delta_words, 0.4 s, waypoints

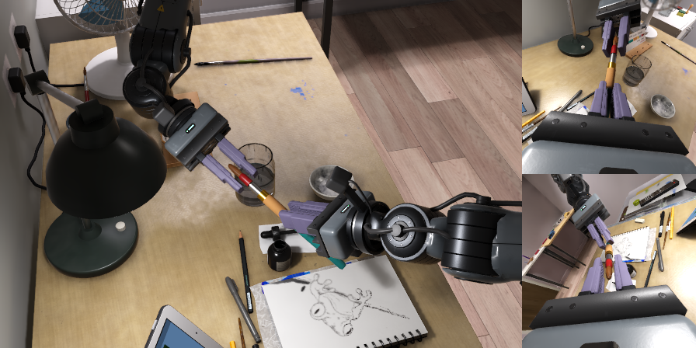R -36 636 623, 73 33 -60, -68 42 -60, 22. L 40 654 561, -69 46 55, 63 1 78, 12. Base. Camera 799, -1 71 70, 100 1 0

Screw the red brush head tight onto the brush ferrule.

R right 0 tipnear 8 ccw 4 tipleft 6 close 14 L right 0 close 12 B500500500
